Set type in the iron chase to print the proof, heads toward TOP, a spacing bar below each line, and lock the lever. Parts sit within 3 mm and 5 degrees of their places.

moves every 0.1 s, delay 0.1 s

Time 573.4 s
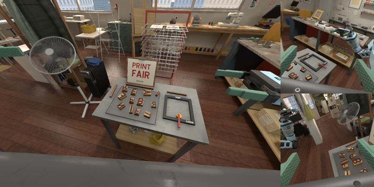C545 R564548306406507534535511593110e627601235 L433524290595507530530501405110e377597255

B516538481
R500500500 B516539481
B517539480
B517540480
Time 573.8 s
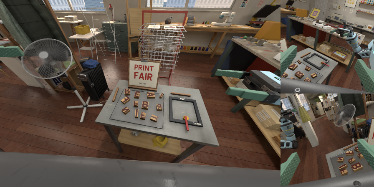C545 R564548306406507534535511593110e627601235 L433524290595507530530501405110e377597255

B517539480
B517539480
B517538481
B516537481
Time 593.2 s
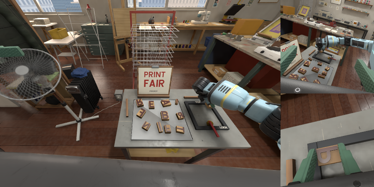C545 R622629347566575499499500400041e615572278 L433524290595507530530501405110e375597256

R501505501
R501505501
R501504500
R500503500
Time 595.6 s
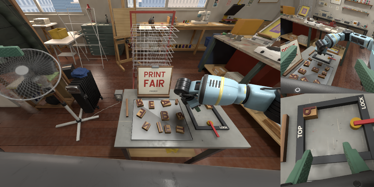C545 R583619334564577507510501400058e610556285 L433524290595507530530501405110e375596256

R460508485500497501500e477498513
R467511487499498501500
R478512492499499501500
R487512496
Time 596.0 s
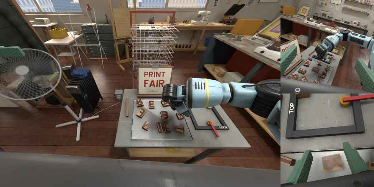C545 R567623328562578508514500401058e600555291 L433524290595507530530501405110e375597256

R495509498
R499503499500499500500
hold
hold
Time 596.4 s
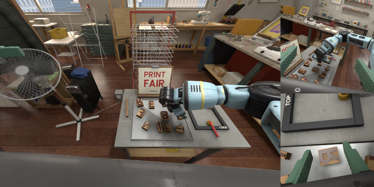C545 R565626327562578509515500401058e597558292 L433524290595507530530501405110e375597256

R500505501
R499509501
R499510500500499500500
R500509500
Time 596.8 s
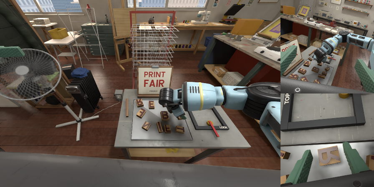C545 R565629327562578509515500401058e597559292 L433524290595507530530501405110e375597256

R500508500
R500506500
hold
hold
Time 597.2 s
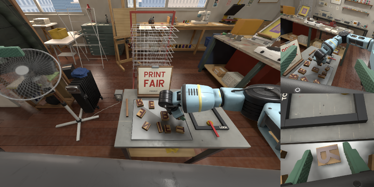C545 R565632327562578509515500401058e597561292 L433524290595507530530501405110e375597256

R500500501500500500474
hold
R500500500
hold
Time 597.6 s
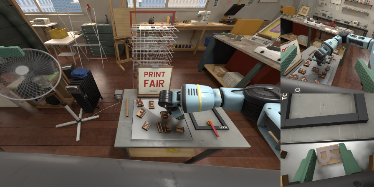C545 R565632327562578509515500401042e596561292 L433524290595507530530501405110e375597256

hold
hold
R500488500
R502476501
R514470506500501500500
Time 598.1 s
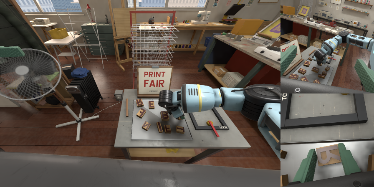C545 R565630327562578510515500401041e597560292 L433524290595507530530501405110e375597256

R528473511500503500500e517474493
R540480517500504500500e520473491
R547488520500505500500e521482489
R551496520500505500500e521494488
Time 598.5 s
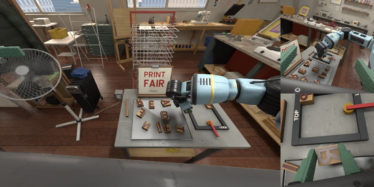C545 R576618332562578508512500401041e604550290 L433524290595507530530501405110e375597257

R552498521500505500500e518497488
R551503521500505500500
R549506521501504500500
R544510518501503500500
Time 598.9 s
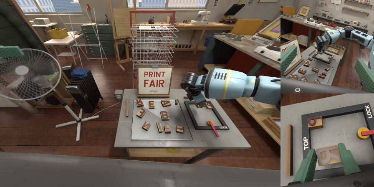C545 R598618340562578502504499400041e611548285 L433524290595507530530501405110e375597256

R535513514500503500500
R521516509500502499500
R509516504
R501510501
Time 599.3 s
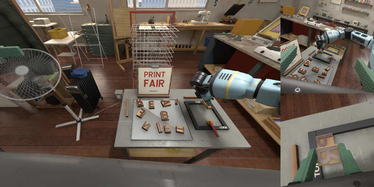C545 R613623346562578499499499400041e612552284 L433524290595507530530501405110e375597256

hold
R499500500
hold
R500501500
R500502501
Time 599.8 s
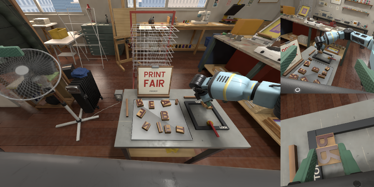C545 R613625347563578500500500400041e612553284 L433524290595507530530501405110e375597256

R501504501
R501505501
R500505500
R500505500
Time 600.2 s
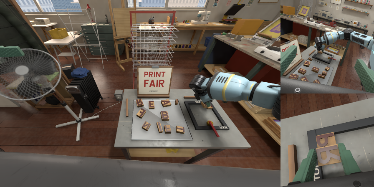C545 R614627347562578500500500400041e612554284 L433524290595507530530501405110e375597256

R500505500
R501505500
R501505500
R501505501
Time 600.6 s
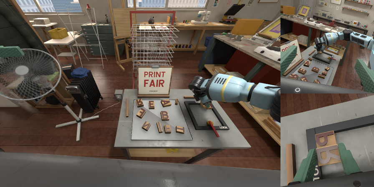C545 R614629347563578500500500400041e611555284 L433524290595507530530501405110e375597256

R501505501
R501504501
R501504500
R500504500
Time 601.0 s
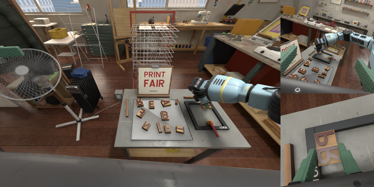C545 R614631347563578500500500400041e611557285 L433524290595507530530501405110e375597256

R500503500
hold
R500501500
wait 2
R500501500500500500510
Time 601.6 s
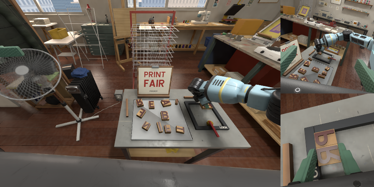C545 R614632348563578500500500400041e610557285 L433524290595507530530501405110e375597256

R500501500500500500505
hold
hold
R500493500
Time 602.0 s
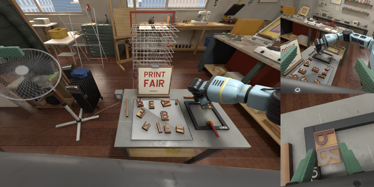C545 R614633347563578500500500400046e610557285 L433524290595507530530501405110e375597256

R500483500
R498478501500496501500
R494481501500489501500
R490486502500484501512
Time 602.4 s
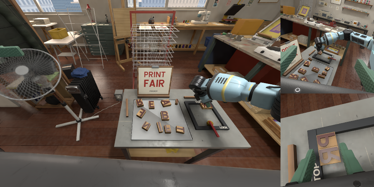C545 R614627348562578501502500400046e612554284 L433524290595507530530501405110e375597256

R489490502500482501500
R489494502500482501500
R489496502500481501500
R489497502499481501500
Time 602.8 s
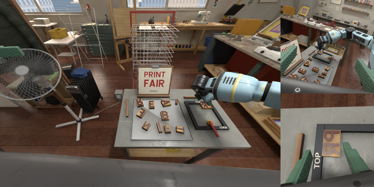C545 R609622348559579517527500404058e617550280 L433524290595507530530501405110e375597256

R488497502499481501500
R488498503500481501500
R489498503500481501500
R489498502500482501500
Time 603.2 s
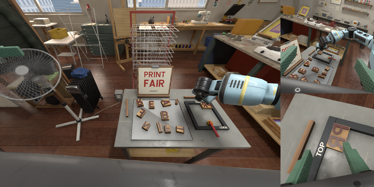C545 R604621349551580532553500415058e621549276 L433524290595507530530501405110e375597256

R489499502499482501500
R489499502499481501500e507495492
R488499502500481501500
R489499502500481501500
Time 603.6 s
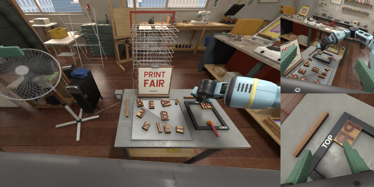C545 R599620350540581544574500433058e625547272 L433524290595507530530501405110e375597256

R489500502499481500500
R489499502499481500500
R488499502499481501500
R488499502499481501500
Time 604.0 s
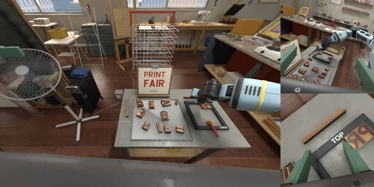C545 R594620351526581553590499457058e628547269 L433524290595507530530501405110e375597256

R489499502499481501500e504496494
R489500502499481501500e503495495
R489500503500481500500e503497496
R488501502499481500500e502498497
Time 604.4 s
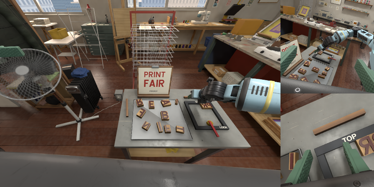C545 R589620352509582556599500484058e630546266 L433524290595507530530501405110e375597257

R488501502499481501500e502498498
R489499503500481501500e501496498
R489502501499482500500
R488498503499481500500
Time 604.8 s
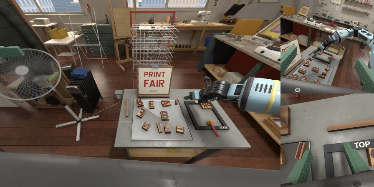C545 R584620353493583556599500512058e630545265 L433524290595507530530501405110e375597256

R488502502499481500500
R488501502499481500500
R489501502499481500500
R488501502499481500500
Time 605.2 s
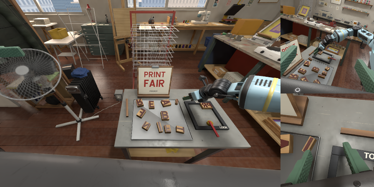C545 R579620354479583551592500539058e629544266 L433524290595507530530501405110e375597256

R488502502499481500500
R488502501500480499500
R489502502500480499500
R488502502499481500500
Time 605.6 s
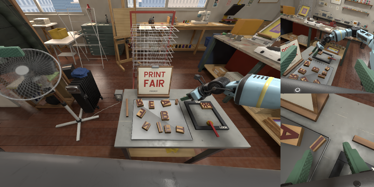C545 R574621355465584541575500566058e627547270 L433524290595507530530501405110e375597256

R488503502499481500500
R488503502500481500500
R488504502500481500500
R489505502500482499500
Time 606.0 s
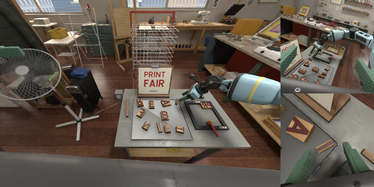C545 R569622356456585530557500582058e624551273 L433524290595507530530501405110e375597256

R491506501500484499500
R493507501500488500500
R495509501500492500500
R497508500500495500500
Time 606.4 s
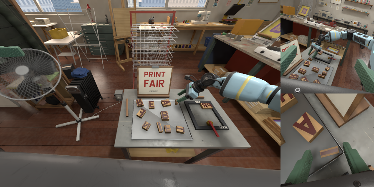C545 R565624356451585519537500593058e620555277 L433524290595507530530501405110e375597256

R499504500
hold
hold
R500504501500500499500
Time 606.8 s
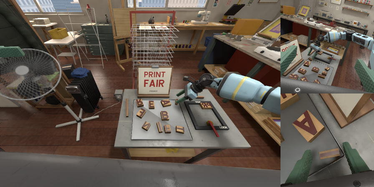C545 R565626356450585517532500595058e618557278 L433524290595507530530501405110e375597256

R500509501
R500511501
R500509500e498502502
R500506500e498500502
